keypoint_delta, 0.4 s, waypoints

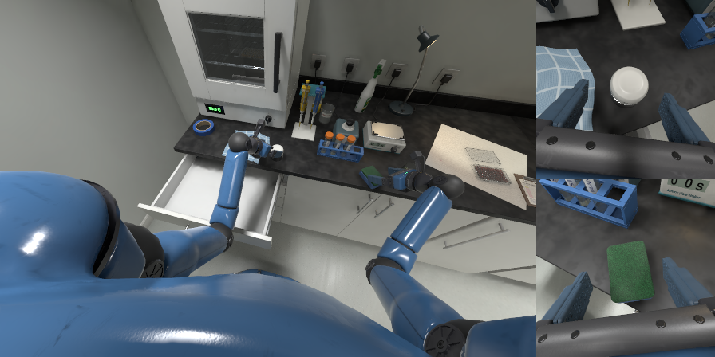R 469 606 426, -25 69 68, 94 0 35, 94. L 12 587 557, 48 68 55, 76 0 -65, 94. Camera 1574, 0 83 56, 100 0 0

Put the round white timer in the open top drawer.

R499500500 L523535520501499500501500500
